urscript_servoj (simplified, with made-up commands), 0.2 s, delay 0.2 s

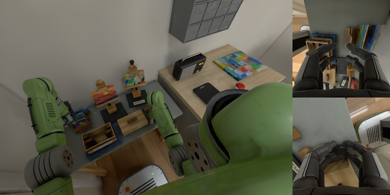R joints 10 -35 65 66 140 118 -27, 403 -254 22, 0 -1 -100, -93 37 0, 21, tips 19 -19 146, 18 19 147, -18 19 147, -18 -19 147. L joints 0 6 72 29 120 147 -58, 552 201 180, -9 1 -100, 99 4 -9, 26, tips 19 20 146, 18 -21 147, -18 -21 147, -18 21 146. Torso joints 736. Base. Camera 98 -35 794, 52 -28 -81, -47 -88 0
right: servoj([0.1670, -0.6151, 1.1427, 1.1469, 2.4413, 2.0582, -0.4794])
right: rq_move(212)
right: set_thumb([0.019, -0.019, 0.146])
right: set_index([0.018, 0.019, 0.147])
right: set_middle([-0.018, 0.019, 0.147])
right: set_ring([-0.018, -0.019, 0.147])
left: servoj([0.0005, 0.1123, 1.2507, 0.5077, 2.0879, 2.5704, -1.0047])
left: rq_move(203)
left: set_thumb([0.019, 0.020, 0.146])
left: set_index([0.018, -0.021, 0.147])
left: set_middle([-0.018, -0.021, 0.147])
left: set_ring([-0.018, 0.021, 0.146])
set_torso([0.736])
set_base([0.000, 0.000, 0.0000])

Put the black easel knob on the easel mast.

right: servoj([0.1658, -0.6163, 1.1436, 1.1481, 2.4408, 2.0589, -0.4787])
right: rq_move(247)
right: set_thumb([0.019, -0.011, 0.146])
right: set_index([0.018, 0.008, 0.147])
right: set_middle([-0.018, 0.009, 0.147])
right: set_ring([-0.018, -0.008, 0.147])
left: set_thumb([0.019, 0.021, 0.146])
left: set_middle([-0.018, -0.021, 0.146])
